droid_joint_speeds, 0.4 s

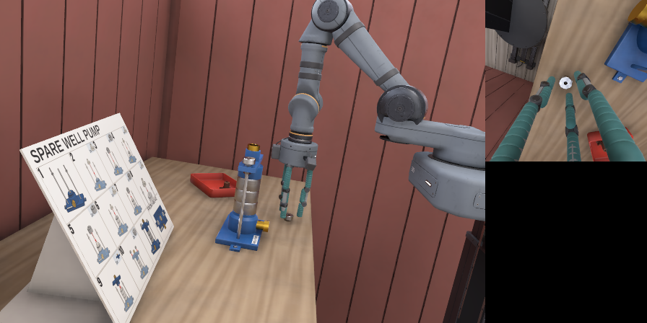R joints 8 11 39 142 3 -1 4, 441 -98 30, -1 0 -100, 41 91 0, 48. Torso joints 801. Base. Camera 461 1018 410, 11 -97 -23, -98 -14 13

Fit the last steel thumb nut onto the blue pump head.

[-0.01, 0.01, 0.11, -0.03, -0.02, -0.10, 0.06, 0.62, 0.000, 0.000, 0.000, 0.000]
